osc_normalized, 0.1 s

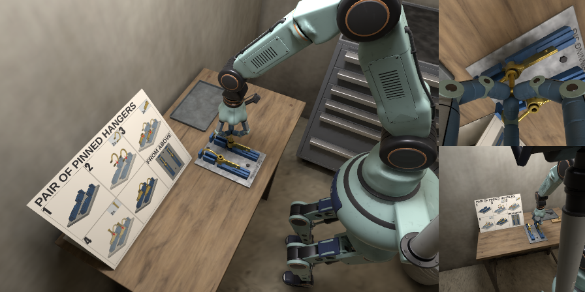R 426 -80 95, 0 0 -100, -25 97 0, 6, tips 0 -11 132, 10 5 132, -9 4 132. Base. Camera 343 540 861, 12 -59 -80, -98 -20 1

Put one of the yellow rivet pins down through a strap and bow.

[0.001, 0.001, -0.013, 0.000, 0.000, 0.000, 1.00, 0.000, 0.000, 0.000, 0.000, 0.000, 0.000, 0.000, 0.000, 0.000, 0.000, 0.000, 0.000]
